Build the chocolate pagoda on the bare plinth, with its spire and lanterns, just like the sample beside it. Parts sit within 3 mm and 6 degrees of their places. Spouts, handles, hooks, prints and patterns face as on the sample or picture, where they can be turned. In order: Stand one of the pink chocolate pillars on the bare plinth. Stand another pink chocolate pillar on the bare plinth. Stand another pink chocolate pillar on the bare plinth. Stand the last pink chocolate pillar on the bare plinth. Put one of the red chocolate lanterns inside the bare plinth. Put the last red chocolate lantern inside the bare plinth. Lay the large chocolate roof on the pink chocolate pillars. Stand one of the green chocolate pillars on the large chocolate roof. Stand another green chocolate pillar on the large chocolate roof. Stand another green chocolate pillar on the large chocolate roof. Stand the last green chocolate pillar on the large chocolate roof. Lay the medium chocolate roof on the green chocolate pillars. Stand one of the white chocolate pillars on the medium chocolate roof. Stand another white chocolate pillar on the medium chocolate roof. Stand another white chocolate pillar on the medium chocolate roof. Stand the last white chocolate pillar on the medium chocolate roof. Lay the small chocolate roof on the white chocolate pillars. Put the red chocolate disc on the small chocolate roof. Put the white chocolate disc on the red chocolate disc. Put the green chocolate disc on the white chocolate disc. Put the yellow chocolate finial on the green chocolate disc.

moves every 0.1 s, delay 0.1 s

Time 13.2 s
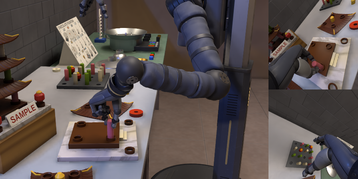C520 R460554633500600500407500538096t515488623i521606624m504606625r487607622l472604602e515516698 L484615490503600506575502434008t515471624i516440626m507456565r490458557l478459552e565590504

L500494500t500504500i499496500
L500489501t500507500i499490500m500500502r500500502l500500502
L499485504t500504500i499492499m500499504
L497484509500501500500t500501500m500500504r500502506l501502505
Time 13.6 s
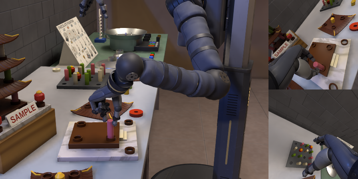C520 R460554633500600500407500538096t515488623i521606624m504606625r487607622l472604602e515516698 L484612491503600506575502434017t515477624i515433626m507456566r490458558l478459553e565590503

L491488522500502500500m500500504l501501504
L486493535500504500500r500501504l500500503
L482497545500505500500m500500502r500500502l500500502
L480499550500505501500m500500502r500500502
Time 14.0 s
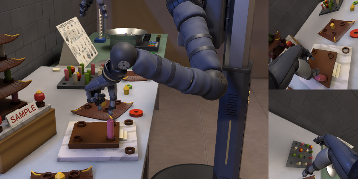C520 R460554633500600500407500538096t515488623i521606624m504606625r487607622l472604602e515516698 L480608501503600506573502431019t515476624i515429625m507456570r490459564l478460557e562590502

L479500551500506501500m500500502r500500502
L480500551500506501500m500500502l501500501
L480500551500507501500m500500502
L480500551500507501500
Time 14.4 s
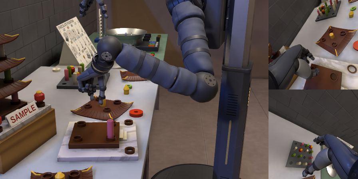C520 R460554633500600500407500538096t515488623i521606624m504606625r487607622l472604602e515516698 L471608523503600505566502425019t515476624i515429625m507456573r490459566l479461559e556592503

L480500551500507501500
L480501551500508501500
L480501551500508501500
L480501551500509501500
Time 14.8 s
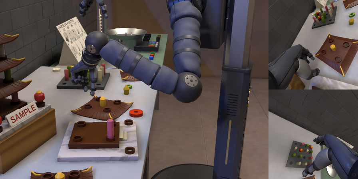C520 R460554633500600500407500538096t515488623i521606624m504606625r487607622l472604602e515516698 L462608545503600504557501418019t515476624i515429625m507456574r490459566l479461559e543592503

L480501551500510501500
L480501551500510501500e457500513
L480501551500511501500e456502520
L480500552500512501500e456503525
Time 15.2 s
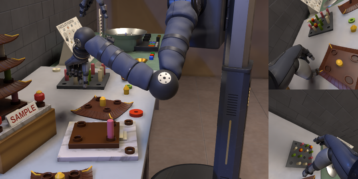C520 R460554633500600500407500538096t515488623i521606624m504606625r487607622l472604602e515516698 L453609567502600502545501411019t515476624i515429625m507456574r490459566l479461559e526591505

L480500552500512501500e457504531
L480501552501513501500
L480501552501513501500
L481500553500513501500
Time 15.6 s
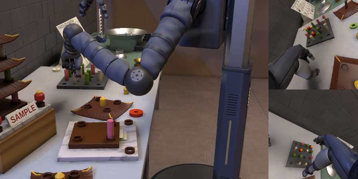C520 R460554633500600500407500538096t515488623i521606624m504606625r487607622l472604602e515516698 L445609589502600501527501404019t515476624i515429625m507456574r490459566l479461559e507592518

L482500552500513501500
L482500552500513501500
L482500552500513501500
L482500552500512501500
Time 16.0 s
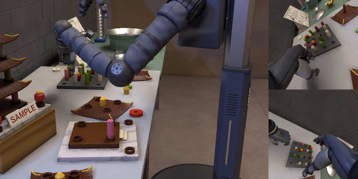C520 R460554633500600500407500538096t515488623i521606624m504606625r487607622l472604602e515516698 L437610611502600500508500400019t515476624i515429625m507456574r490459566l479461559e492591537

L482501552500511501500
L483501552500510501500
L483501550500509502500
L484502548501508502500
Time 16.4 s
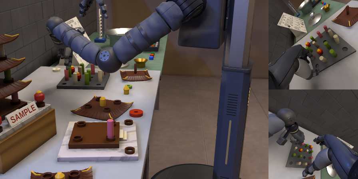C520 R460554633500600500407500538096t515488623i521606624m504606625r487607622l472604602e515516698 L429610633501600500491500400019t515476624i515429625m507456574r490459566l479461559e481585558

L487503541501506501500
L490505532500504500500
L493507521
L497507512
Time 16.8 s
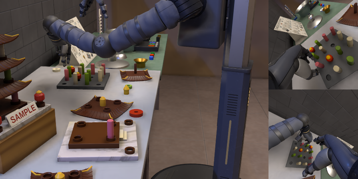C520 R460554633500600500407500538096t515488623i521606624m504606625r487607622l472604602e515516698 L423612649501600499483499401019t515476624i515429625m507456574r490459566l479461559e476576576

L499505504501500501500
hold
L500500500
hold
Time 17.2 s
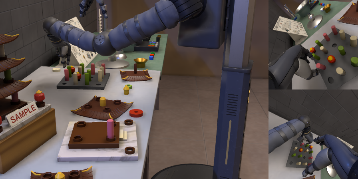C520 R460554633500600500407500538096t515488623i521606624m504606625r487607622l472604602e515516698 L423614651500600500483500401019t515476624i515429625m507456574r490459566l479461559e476575580

L500500500
L499505500
L498510500
L499515501
L499517501
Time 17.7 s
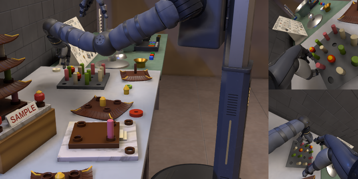C520 R460554633500600500407500538096t515488623i521606624m504606625r487607622l472604602e515516698 L422616651500600500483500401019t515476624i515429625m507456574r490459566l479461559e476575580

L500515500
L500511499
L500506499
L500502500
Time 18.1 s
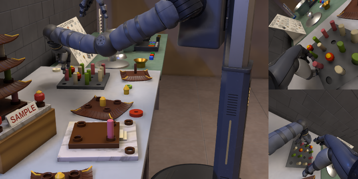C520 R460554633500600500407500538096t515488623i521606624m504606625r487607622l472604602e515516698 L422622651500600500483500401019t515476624i515429625m507456574r490459566l479461559e477576581

hold
hold
Lt500496500i500504500
Lt500495500i500505500
Lt500495500
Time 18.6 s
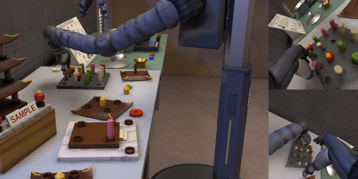C520 R460554633500600500407500538096t515488623i521606624m504606625r487607622l472604602e515516698 L422622651500600500483500401016t515475624i515431625m507456574r490459566l479461559e477576581

Lt500495500i501505500
Lt500496500i501505500
Lt500496500
Lt500495500i500505500
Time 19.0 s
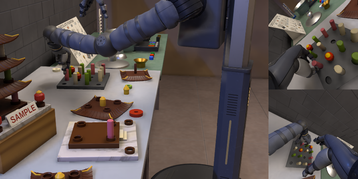C520 R460554633500600500407500538096t515488623i521606624m504606625r487607622l472604602e515516698 L422622651500600500483500401008t515469625i516436625m507456574r490459566l479461559e477576581

Lt500497499i500503499
Lt501493498i501507498m500500497r500500497l500500498
hold
L500499500t500492498i501508498m500500497r500500497l500500497
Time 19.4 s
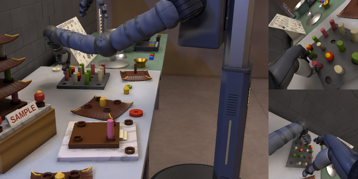C520 R460554633500600500407500538096t515488623i521606624m504606625r487607622l472604602e515516698 L422622651500600500483500401006t515468625i515438625m507456573r490459565l479461559e477576581

L501494500m500500497r500500497
L501488499m500500497r500500497l501499498
L500484495t501492498m500500497r500500497l501499498
L500482488
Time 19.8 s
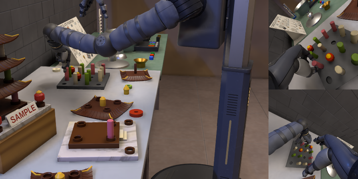C520 R460554633500600500407500538096t515488623i521606624m504606625r487607622l472604602e515516698 L422619651500600500483500401006t515468624i515438625m507456569r490459561l479460555e477576581

L502481475m500500497r500499498l500500498
L504482461
L506484451
L507485447500499499500m500500499r499499498l500499499
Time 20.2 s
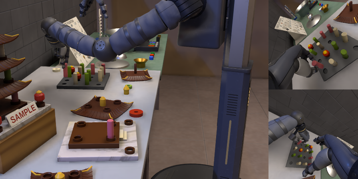C520 R460554633500600500407500538096t515488623i521606624m504606625r487607622l472604602e515516698 L423611639499600500483500401006t515468624i515438625m507456566r490459559l479460553e477578571

L508488446500498499500
L509489446
L511491445500498500500
L511492444
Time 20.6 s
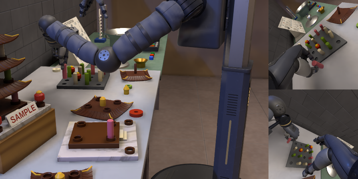C520 R460554633500600500407500538096t515488623i521606624m504606625r487607622l472604602e515516698 L427606615499600501485500401006t515468624i515438625m507456565r490458557l478459552e480583552

L511494444499498499500
L511494445499498499500
L512495446500497499500
L512496445500496499500
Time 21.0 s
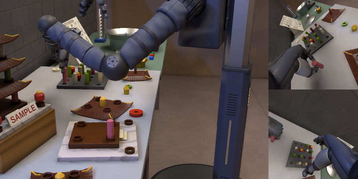C520 R460554633500600500407500538096t515488623i521606624m504606625r487607622l472604602e515516698 L432603592499600500489500401006t515468624i515438625m507456565r490458557l478459552e487584533

L513497445500496500500
L513497445500496500500
L513497445500495499500
L513498446499495499500
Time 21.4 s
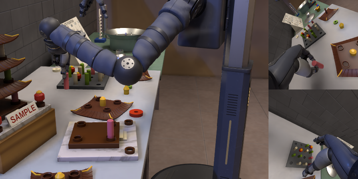C520 R460554633500600500407500538096t515488623i521606624m504606625r487607622l472604602e515516698 L438602568499600501495501400006t515468624i515438625m507456565r490458557l478459552e498582515

L514499446499494499500e529492471
L514500445500494500500e530494475
L514500445500494500500e530495479
L514501445499494500500e528497483
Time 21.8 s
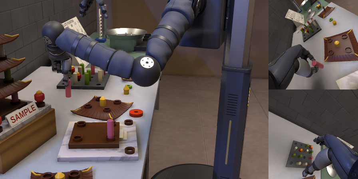C520 R460554633500600500407500538096t515488623i521606624m504606625r487607622l472604602e515516698 L443602548499600501503501400006t515468624i515438625m507456565r490458557l478459552e511579502

L514502446499494499500
L515503446499494499500
L515504446500494499500e524491486
L515506445500494499500e522490487
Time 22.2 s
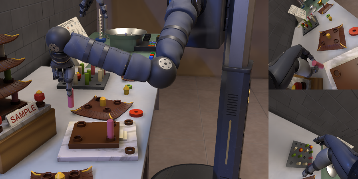C520 R460554633500600500407500538096t515488623i521606624m504606625r487607622l472604602e515516698 L450602521499600500513501401006t515468624i515438625m507456565r490458557l478459552e522578496

L515506446499496500500e518488488
L514508449499497500500e515488490
L512509456e510490493
L510510465
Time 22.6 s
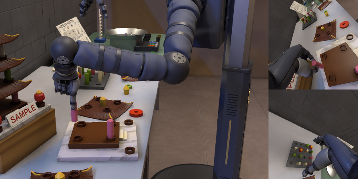C520 R460554633500600500407500538096t515488623i521606624m504606625r487607622l472604602e515516698 L456605499499600501519501402006t515468624i515438625m507456565r490458557l478459552e531573491

L507511477
L505510486
L503506494
hold
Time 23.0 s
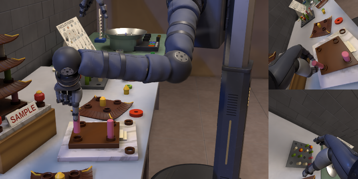C520 R460554633500600500407500538096t515488623i521606624m504606625r487607622l472604602e515516698 L459609490499600500519500402006t515468624i515438625m507456565r490458557l478459552e532572490

hold
hold
hold
L499502500500499499500
L498504500500499498500
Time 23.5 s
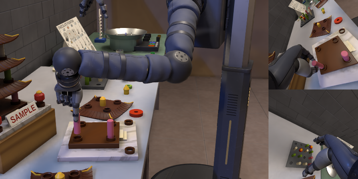C520 R460554633500600500407500538096t515488623i521606624m504606625r487607622l472604602e515516698 L459610490500600500519500402006t515468624i515438625m507456565r490458557l478459552e533572490

L499506500
L499507500
L500509501
L500509501
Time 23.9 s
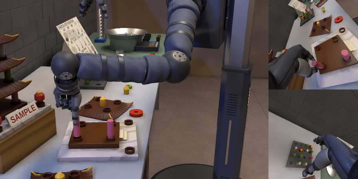C520 R460554633500600500407500538096t515488623i521606624m504606625r487607622l472604602e515516698 L459612490502600500519500402006t515468624i515438625m507456565r490458557l478459552e532572491

L500508500
L500506500
hold
hold
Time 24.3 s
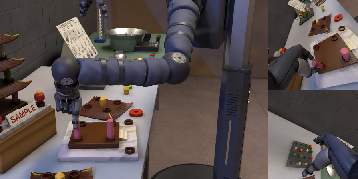C520 R460554633500600500407500538096t515488623i521606624m504606625r487607622l472604602e515516698 L458615490501600500520500402006t515468624i515438625m507456565r490458557l478459552e532573491

L500501500t502494499i501505499
L500502500t500498500i500502500
L500501500t500501500i500499500
L500500500t500502500i500498500
L500495500t500503500i500497500
L501489501t500504500i500496500
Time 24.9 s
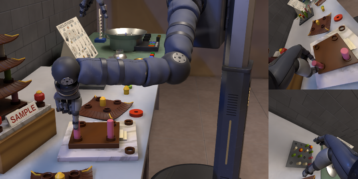C520 R460554633500600500407500538096t515488623i521606624m504606625r487607622l472604602e515516698 L459616490501600500520500402008t515469625i515437626m507456565r490458557l478459552e532573491

L501484504t500507500i500494500m500501503r500501504l500502502
L502482509m500502504l500502503
L504485523t500503500m499500506l500501502
L506489537m499500506r500500502l501500502
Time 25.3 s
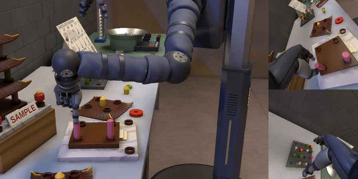C520 R460554633500600500407500538096t515488623i521606624m504606625r487607622l472604602e515516698 L459610492501600500519500402017t515476625i516431626m507457567r490459560l478460554e532573491

L507493548500501500500r500500502e511510503
L507495553r500500502l500500502
L508497555m500499502r500500502l500500502
L507497555501498500500i499500500r500500502
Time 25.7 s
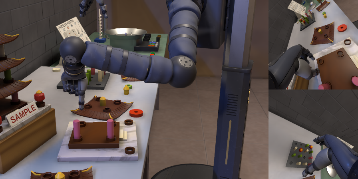C520 R460554633500600500407500538096t515488623i521606624m504606625r487607622l472604602e515516698 L461606510501600499518499402018t515477625i516430626m506457573r490459563l478460556e537577492

L506498555501496500500r500500502l501500502
L505499555501495500500r500500502
L505500555501494500500
L505500555501493500500r500501501l500500501
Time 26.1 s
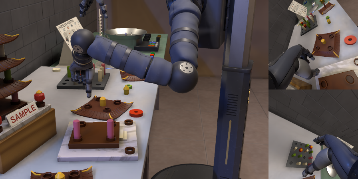C520 R460554633500600500407500538096t515488623i521606624m504606625r487607622l472604602e515516698 L464605531501600499522499402019t515477625i515429626m506456574r490459565l479461558e538581495

L505500555501492500500
L504501556501491501500
L503501556500491501500
L503502555500490501500
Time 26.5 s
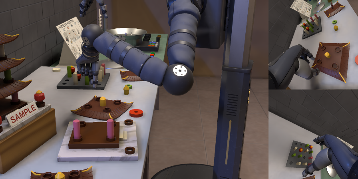C520 R460554633500600500407500538096t515488623i521606624m504606625r487607622l472604602e515516698 L466606557501600500534499406019t515477625i515429626m506456574r490460566l478461560e535584497

L502502555501489501500
L502502555501488500500
L501502555500488500500e469520530
L501503555500488501500e470527541
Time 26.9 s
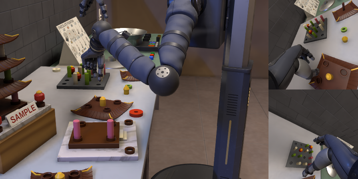C520 R460554633500600500407500538096t515488623i521606624m504606625r487607622l472604602e515516698 L467606581501600500548499412019t515477625i515429626m506456574r490460566l478461560e524587502

L501503556500487501500e473529549
L501503556501487500500e476527554
L501502556501487500500e480524558
L501503555500488501500e483521561
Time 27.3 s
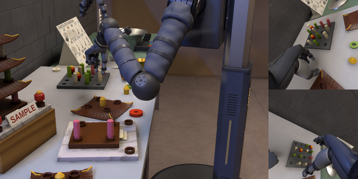C520 R460554633500600500407500538096t515488623i521606624m504606625r487607622l472604602e515516698 L467608604501600500563499422019t515477625i515429626m506456574r490460566l478461560e511598522

L500503555500488501500e487516561
L500504555500488501500
L500503555500488501500
L500504555500489501500
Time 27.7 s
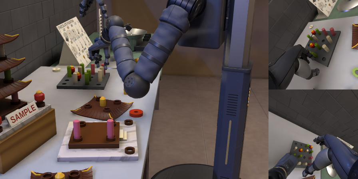C520 R460554633500600500407500538096t515488623i521606624m504606625r487607622l472604602e515516698 L467609628501600500576500435019t515477625i515429626m506456574r490460566l478461560e505605548

L499504555500490500500e485491547
L498505555500492500500e474481538
L497505553500493501500e473476535
L497505550501494500500e485481538
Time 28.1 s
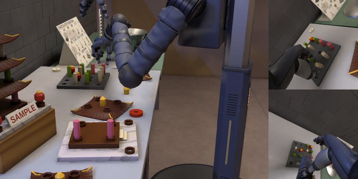C520 R460554633500600500407500538096t515488623i521606624m504606625r487607622l472604602e515516698 L467611652500600499585499447019t515477625i515429626m506456574r490460566l478461560e498602570

L497504544501497500500e496488536
L498504536e501492530
L499503526
L499502516
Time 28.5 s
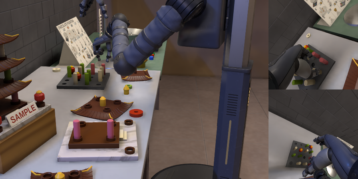C520 R460554633500600500407500538096t515488623i521606624m504606625r487607622l472604602e515516698 L466613671500600499588500452019t515477625i515429626m506456574r490460566l478461560e495596585

L499502507
L500501502
hold
hold
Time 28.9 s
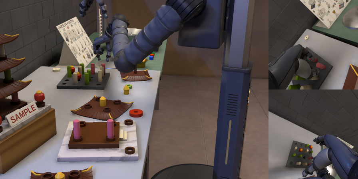C520 R460554633500600500407500538096t515488623i521606624m504606625r487607622l472604602e515516698 L465614676500600500588500452019t515477625i515429626m506456574r490460566l478461560e495594588

L499505500
L498511499500499500500
L498515499
L499517500
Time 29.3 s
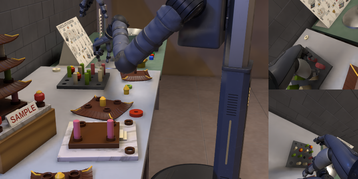C520 R460554633500600500407500538096t515488623i521606624m504606625r487607622l472604602e515516698 L465616676500600500588500452019t515477625i515429626m506456574r490460566l478461560e496595588

L500515500
L501511500
L500506500
hold
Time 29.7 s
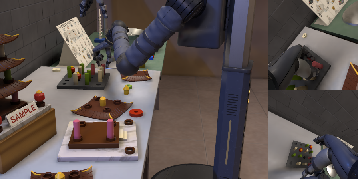C520 R460554633500600500407500538096t515488623i521606624m504606625r487607622l472604602e515516698 L465622676500600500588500452019t515477625i515429626m506456574r490460566l478461560e497597587

hold
hold
R500494503 Lt500493500i500507500
R500488508
R502485519 Lt500493500i500507500
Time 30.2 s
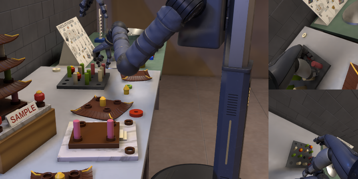C520 R460554634500600500407500538096t515488623i521606624m504606625r487607622l472604602e515515698 L464623676500600500588500452017t515475625i515431626m506456574r490460566l478461560e498597587

R504485531 Lt500494500i501507500
R507488543 Lt500494500i501507500
R509492550 Lt500497499i500504499
R513496552500499500500 Lt501493497i501507497m500500498r500500498l500500499
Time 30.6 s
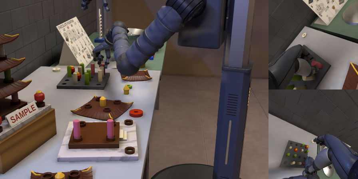C520 R461548646500600500407500538096t515488623i521606624m504606625r487607622l472604602e521513708 L464622675500600500588500452007t515469625i515438627m506456574r490460566l478461560e497597587

R516498551 Lt501491497i501508497m500500497r500500497l501500497
R518500550 Lt501490497i501509497
R520502549 Lm500500497r500500497l501499497
R523504548500499500500 Lm500500497r500500497
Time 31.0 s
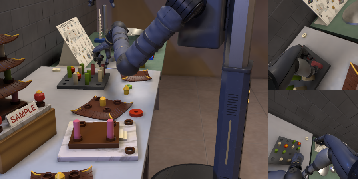C520 R467547668500600500407500537096t515488623i521606624m504606625r487607622l472604602e534516725 L464623676500600500588500452006t515468625i515439626m506456572r490460563l479461557e497597587

R525505547 Lt501491498m500500497l500500498
R528506546 Lm500500497r500500497l500500498
R530507544500499499500
R531508542 Lm500500497r500499498l500499498
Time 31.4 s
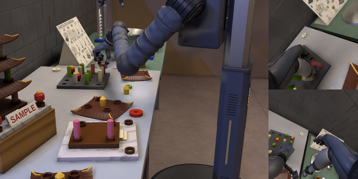C520 R478549688499600500407499536096t515488623i521606624m504606625r487607622l472604602e552521740 L464623676500600500588500452006t515468625i515439626m506456569r490460560l479460555e498597587

R533508541500499500500
R535509540500499500500
R537510538 Lm500500498r500499499
R537511534501499499500
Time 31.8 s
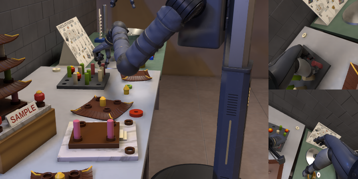C520 R491552706499600499406500534096t515488623i521606624m504606625r487607622l472604602e575527748 L464623676500600500588500452006t515468625i515439626m506456566r490459559l478459553e497597587

R536510530
R533509524500499500500
R528509519
R520508513
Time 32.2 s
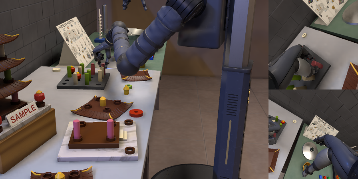C520 R507557720500600500406500533096t515488623i521606624m504606625r487607622l472604602e598531749 L465623676500600500588500452006t515468625i515439626m506455564r490459558l478459553e497597587

R513506508
R506503503
hold
hold
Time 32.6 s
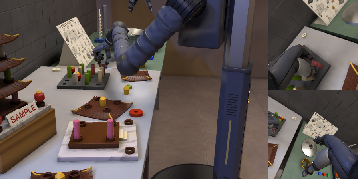C520 R513559724500600500406500533096t515488623i521606624m504606625r487607622l472604602e608533748 L465623676500600500588500452006t515468625i515439626m506455564r490459558l478459553e497597587

L500494500
L500488499
L500483499
L500478498500501500500
